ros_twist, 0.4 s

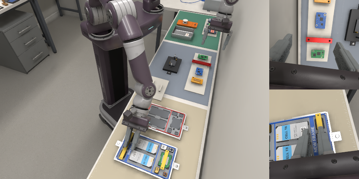R 518 -425 892, 28 -62 -73, -91 -41 0, 20. L 454 221 1013, 10 -24 -97, -95 -31 -2, 94. Camera 757 -625 1550, -49 46 -74, 69 73 0

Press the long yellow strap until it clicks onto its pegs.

right_twist: {linear: {x: 0.003, y: -0.001, z: 0.022}, angular: {x: 0.00, y: 0.00, z: 0.00}}
right_gripper: {position: 0.019}
left_twist: {linear: {x: 0.004, y: -0.002, z: -0.001}, angular: {x: 0.00, y: 0.00, z: 0.00}}
left_gripper: {position: 0.094}
